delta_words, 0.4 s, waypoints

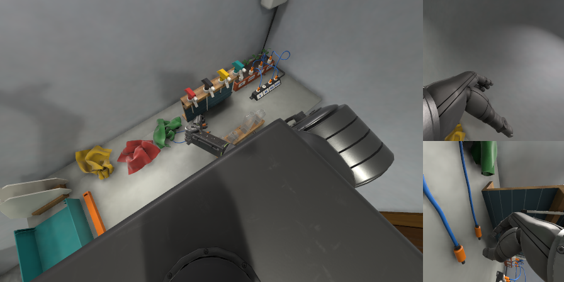R -40 732 440, 59 74 32, -47 0 88, 15, tips 13 20 105, 13 58 105, 5 37 62, -8 34 56, -18 33 50. L -446 72 100, 3 31 95, 100 3 -5, 81, tips 13 10 103, 18 -89 104, 3 -89 105, -11 -90 102, -24 -88 86. Base. Head -34 66. Camera 782, 0 91 41, 100 0 0

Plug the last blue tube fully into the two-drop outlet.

R left 9 down 38 away 18 tipaway 3 tipleft 2 open 1t500500500i500500500m500501500r500501499l501500500 L right 0 B500500500
